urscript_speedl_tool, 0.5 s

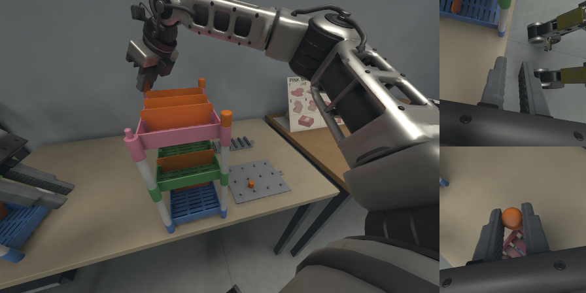R -214 113 441, -59 76 27, 42 0 91, 21. L -260 204 141, 55 82 16, 27 1 -96, 16. Base. Head -30 37. Camera 470, 0 61 80, 100 0 0

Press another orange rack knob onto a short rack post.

speedl(in_tool([-0.004, 0.000, 0.006, 0.00, 0.01, 0.00]), a=5) # right
rq_move(183) # right
speedl(in_tool([0.000, 0.000, 0.000, 0.00, 0.00, 0.00]), a=5) # left
rq_move(219) # left
set_base([0.000, 0.000, 0.000])
set_head([0.00, 0.00])
